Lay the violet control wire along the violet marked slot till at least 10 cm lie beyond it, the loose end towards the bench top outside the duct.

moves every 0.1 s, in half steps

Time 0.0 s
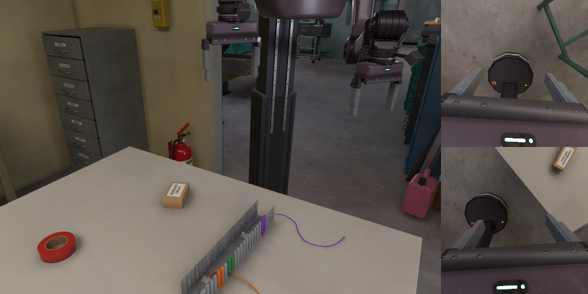C524 R506544448500600500406500465110e459437493 L599570460500600500406500465110e618542545

R501498504 L501498504
R500498502
R497498496498502498500
R492498489493502497500e485520507 L502500502
R489500482491502495500e476534512
R486504478491504493500e470546515
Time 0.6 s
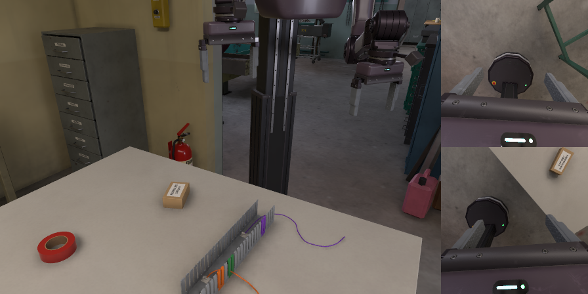C524 R504544445502600496406501467110e456441495 L599570460500600500406500465110e618542545

R485508474489504494500e466558516
R489514471486502492500e468572516
R497520472488500492500e470584513
R508524474490498491500e479592506
R519528479493494493500e487596498
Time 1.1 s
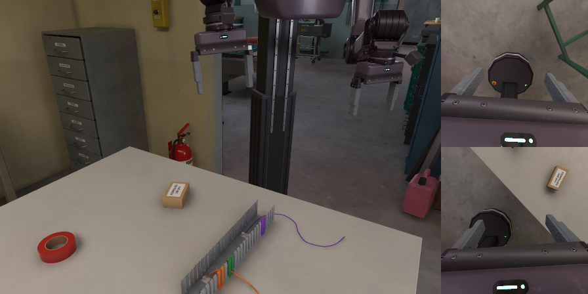C524 R502549437511599487406506467110e448461499 L599570460500600500406500465110e618542545

R533530480493490493500e498600490
R546528482493486495500e508596485
R554524483493484497500e518588477
R556518484493482497500
R553514489495482497500
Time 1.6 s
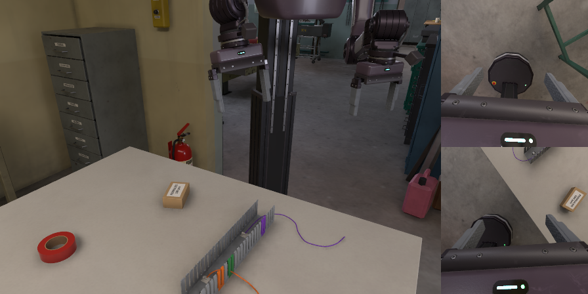C524 R514557431517597483411508454110e451484494 L599570460500600500406500465110e618542545

R545508492496486499500
R534504494496490501500
R520502499498494500500
hold
hold
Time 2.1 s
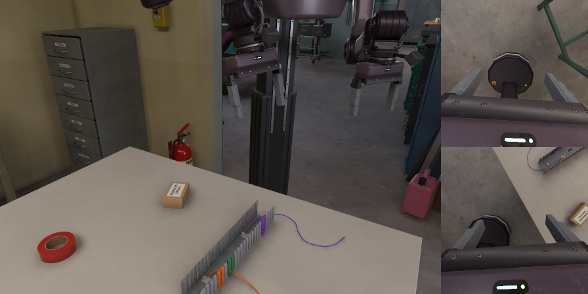C524 R522559429519597482416507447110e455492491 L599570460500600500406500465110e618542545

hold
hold
hold
R503496506
hold
hold
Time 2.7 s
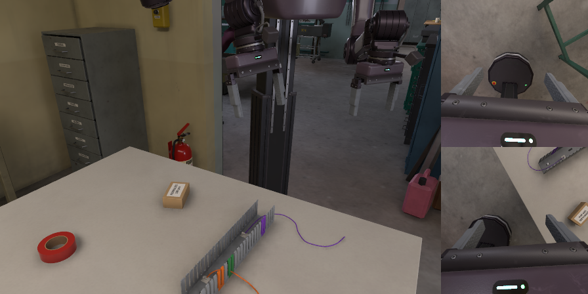C524 R522558429520596482416507447110e455492491 L599570460500600500406500465110e618542545

hold
R504506489500496502460e517508481
R511516470503494506460e530518464
R519526446508490509460e555524440
R525534431510486510460e574520424
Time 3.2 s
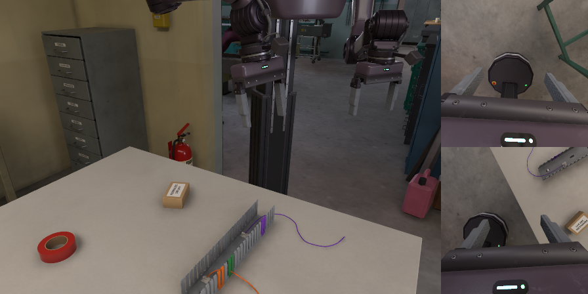C524 R525563420516598488419506442085e461495483 L599570460500600500406500465110e618542545

R527540420508484513460e584506421
R525544421509482515460e594492421
R524546425509482515460e605482423
R522546429506482513466e610478433
R518548440504484511500e611484449
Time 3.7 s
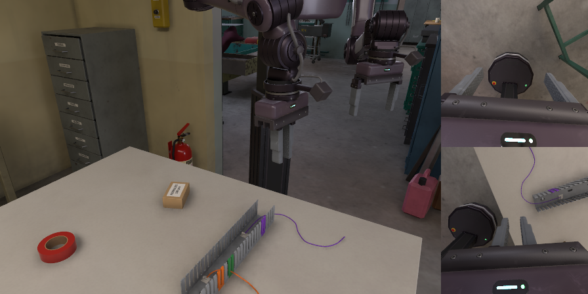C524 R531576399505600498429503429015e487492463 L599570460500600500406500465110e618542545

R516550453502486510500e613490460
R512548463501488508500e615494472
R506540477499492506500e595504486
R503530491498494502500
R500516502
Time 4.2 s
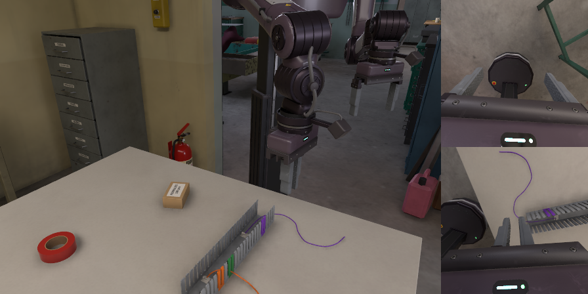C524 R533588391500600500436500423015e511492457 L600570460500600500406500465110e618542545

hold
hold
hold
hold
hold
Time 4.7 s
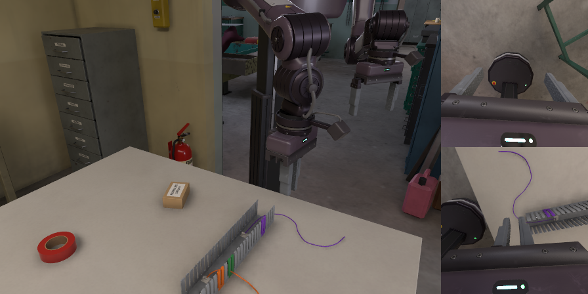C524 R533588390500600500436500423015e512492457 L599570460500600500406500465110e618542545

R502496510
R502496512
hold
hold
hold
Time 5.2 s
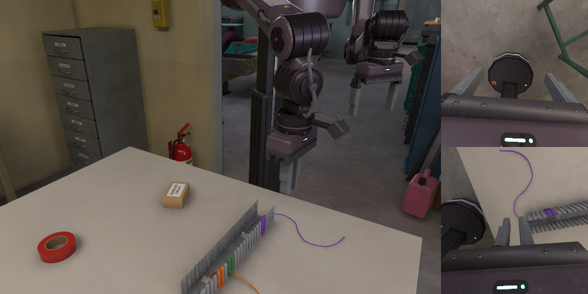C524 R534588391500600500436500423015e511492457 L599570460500600500406500465110e618542545

R501516508500494500500
R500534510500488502500
R500538510
R500534510500496500500
R499530506e569522515
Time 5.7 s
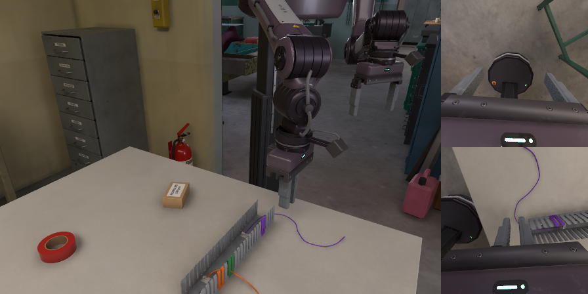C524 R533597392500600500440500420015e522496458 L599570460500600500406500465110e618542545

R503524504498500500500e537516512
R499526508
R496524513
R497518509
R499510508
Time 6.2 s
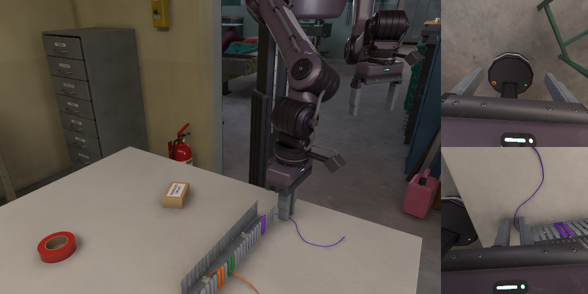C524 R533604391500600500440500420015e527501461 L599570460500600500406500465110e618542545

hold
R500500510
hold
R499500508500498500486
hold
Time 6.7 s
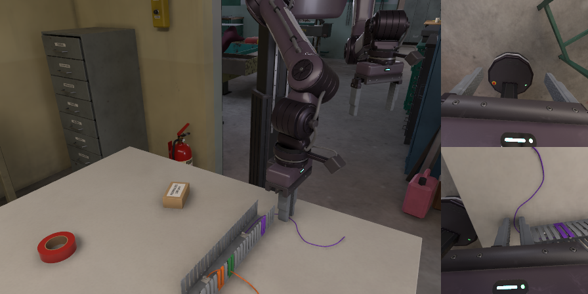C524 R533604391500600500441500419015e528501461 L599570460500600500406500465110e618542545

hold
hold
hold
R499500508
hold
hold
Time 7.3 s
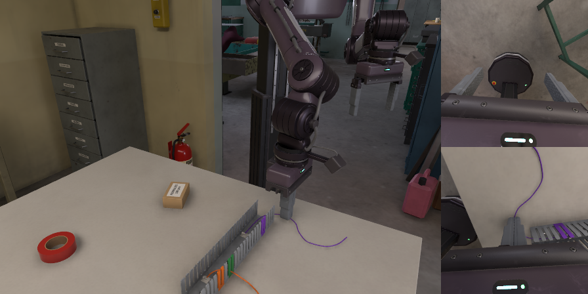C524 R534604391500600500441500419000e528501461 L599570460500600500406500465110e618542545

hold
R498486511498500500500e465474484
R497468509496500499500e431452473
R495444497491498493500e405444478
R493434493488498490500e401448489
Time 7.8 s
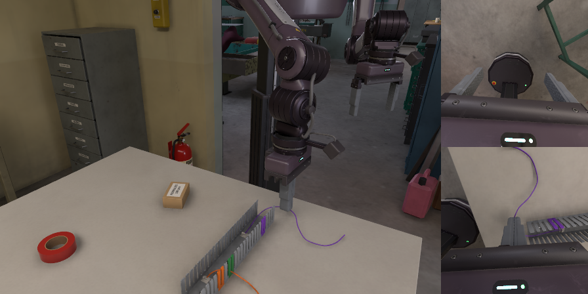C524 R533596390503600495441498419000e513492457 L599570460500600500406500465110e618542545

R491434485484498487500e413458499
R492442477481496483500
R490450465481494481500
R489460457479496481500
R489472449479496483500
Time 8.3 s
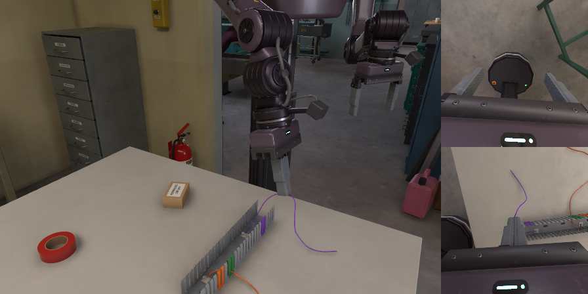C524 R529583380519595477443491418000e491484459 L599570460500600500406500465110e618542545

R491484447481496485500 L500498502
R498494454488498488500
R503500467493500493500
R504500485
hold
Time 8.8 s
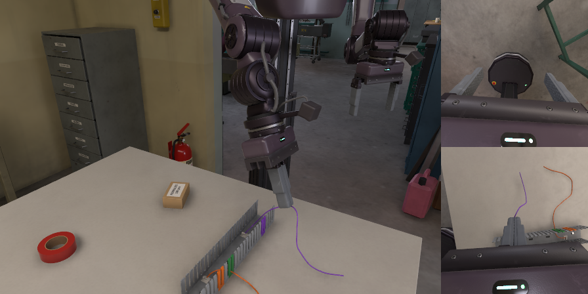C524 R529583370526592470444489418000e494486459 L599570460500600500406500465110e618542545

hold
hold
R501498504
hold
R507500505
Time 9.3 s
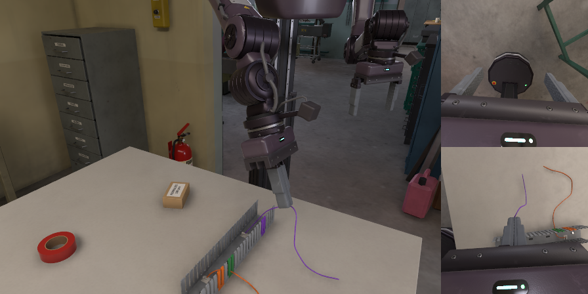C524 R529583370526592470444489418000e494486459 L599570460500600500406500465110e618542545

R511504506
R513506506502500500500
R513506502
R516510499
R518518499
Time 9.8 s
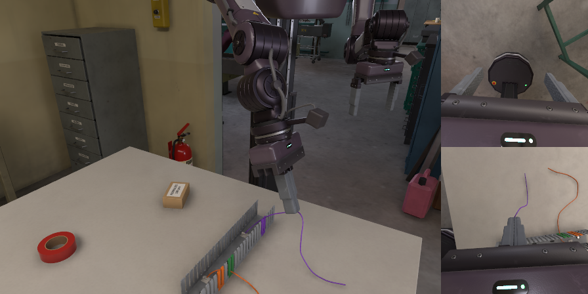C524 R532586370526592471444490418000e498488458 L599570460500600500406500465110e618542545

R516518501
R509508503498500500500
R503498504
hold
hold
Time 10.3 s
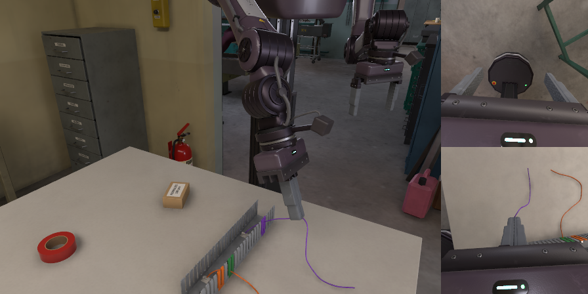C524 R534588369526592470444489418000e502490458 L599570460500600500406500465110e618542545

R501496506
R503498506
R507508507494502501500
R514518508486506500500
R518528509482508501500
R518534509480508501500
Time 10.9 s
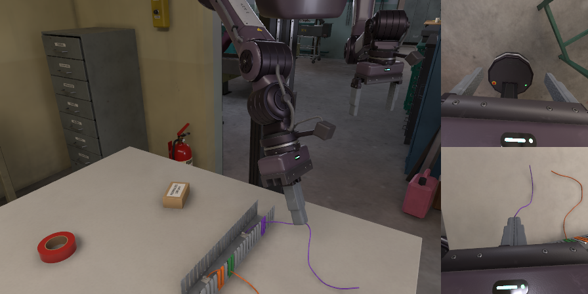C524 R536592370524589462441482421000e498493460 L599570460500600500406500465110e618542545

R517534507484506501500
R511530506488504500500
R509522505
R503516504496502501500
R503506504
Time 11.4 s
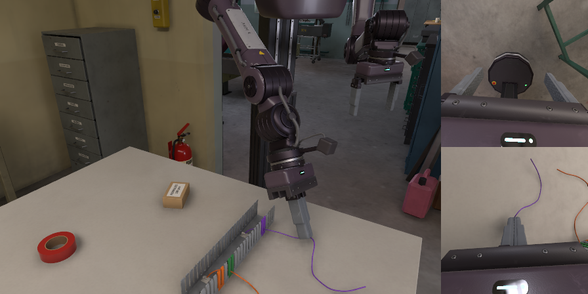C524 R539601370522585452438475426000e498499462 L599570460500600500406500465110e618542545

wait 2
R501498504
hold
R501498504500500500516
R501496504
hold
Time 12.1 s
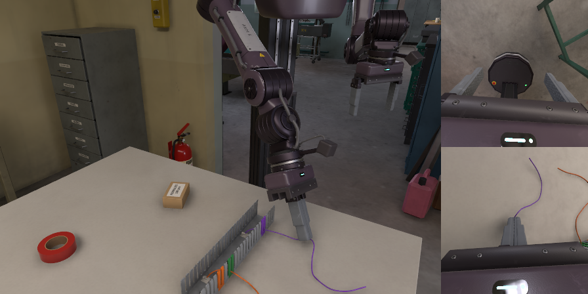C524 R539601370522585452438475426000e498499462 L599570460500600500406500465110e618542545

hold
hold
hold
R501494504500500500540
R501480504500500500540
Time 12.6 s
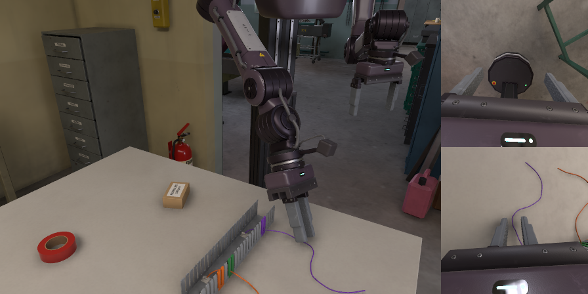C524 R539601370522585452438475426030e498499462 L599570460500600500406500465110e618542545

R499460504500500502540e486472492
R490438510503500508500
R482424515508500513500
R473422521513500518500
R468434524516500524500
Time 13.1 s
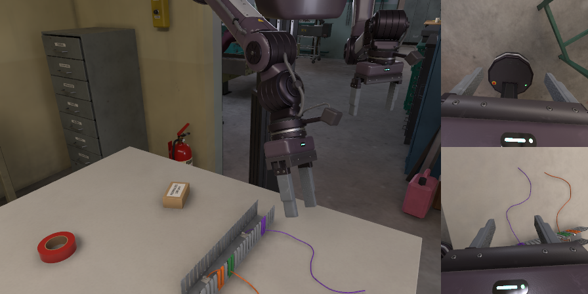C524 R535585373515589457440473425070e490487460 L599570460500600500406500465110e618542545

R471454521514500522500
R480474516511500514500
R490488510505500507500
hold
R499498504500500502500
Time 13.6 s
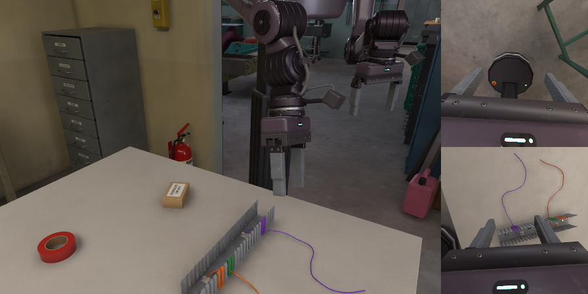C524 R530578375505593464443472422070e491482459 L599570460500600500406500465110e618542545

R501496504
hold
hold
hold
R500498502
hold
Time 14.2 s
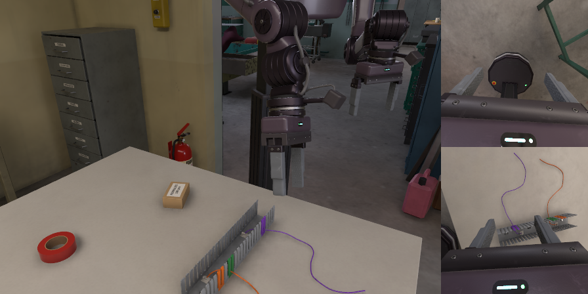C524 R530578375504593464443472422070e491482459 L599570460500600500406500465110e618542545

R500498502
hold
hold
hold
hold
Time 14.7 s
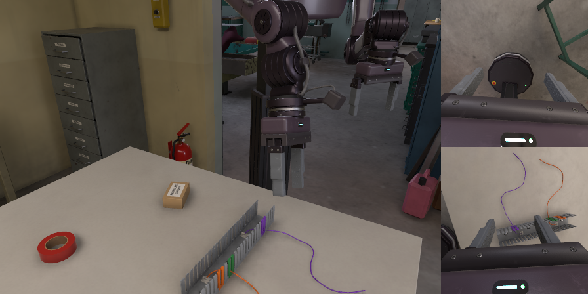C524 R530578375504593464443472422070e491482459 L599570460500600500406500465110e618542545

hold
hold
hold
hold
hold
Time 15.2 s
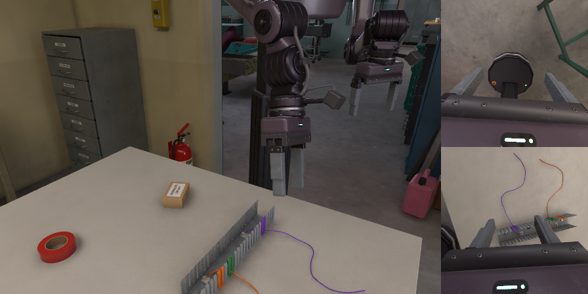C524 R530578375504593464443472422070e491482459 L599570460500600500406500465110e618542545

done
